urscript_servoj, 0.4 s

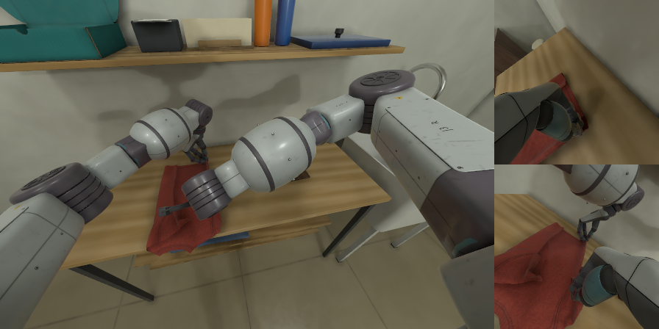R joints 119 30 -110 131 -137 87 -68, 563 15 89, 0 1 -100, 100 -6 0, 0, tips 20 51 154, 30 60 154, 5 63 155. L joints 100 13 -74 62 58 -101 131, 883 14 55, -2 -38 -93, -7 -92 38, 0, tips 20 -51 154, 29 -62 155, 6 -64 155. Torso joints 433. Base. Camera 217 -24 593, 71 -20 -68, -27 -96 0
servoj([2.0844, 0.5218, -1.9257, 2.2912, -2.3983, 1.5140, -1.1786]) # right
rq_move(255) # right
set_thumb([0.020, 0.051, 0.154]) # right
set_index([0.030, 0.060, 0.154]) # right
set_middle([0.005, 0.063, 0.155]) # right
servoj([1.7464, 0.2327, -1.2941, 1.0857, 1.0127, -1.7687, 2.2805]) # left
rq_move(255) # left
set_thumb([0.020, -0.051, 0.154]) # left
set_index([0.029, -0.062, 0.155]) # left
set_middle([0.006, -0.064, 0.155]) # left
set_torso([0.433])
set_base([0.000, 0.000, 0.0000])

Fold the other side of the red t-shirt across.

servoj([2.0914, 0.4764, -1.8972, 2.2709, -2.3620, 1.5362, -1.1720]) # right
set_thumb([0.025, 0.080, 0.141]) # right
set_index([0.028, 0.042, 0.146]) # right
set_middle([0.007, 0.053, 0.150]) # right
servoj([1.7242, 0.2682, -1.2463, 1.1077, 1.0500, -1.7336, 2.2601]) # left
set_thumb([0.025, -0.081, 0.140]) # left
set_index([0.029, -0.042, 0.146]) # left
set_middle([0.007, -0.054, 0.150]) # left
